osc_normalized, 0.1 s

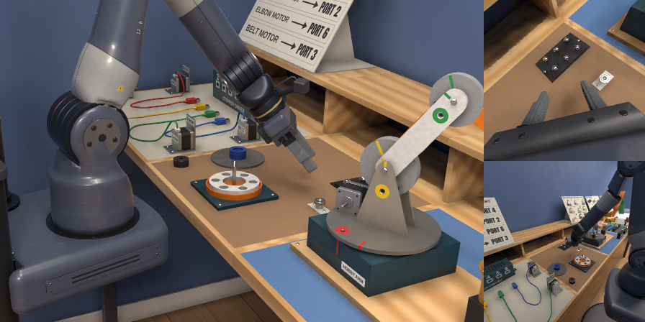R 472 -125 68, 47 -43 -77, -67 -74 1, 61. Camera -447 -1011 573, 60 71 -38, 77 -63 3

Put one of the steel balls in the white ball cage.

[0.120, -0.076, -0.025, -0.010, -0.012, -0.024, 0.45]
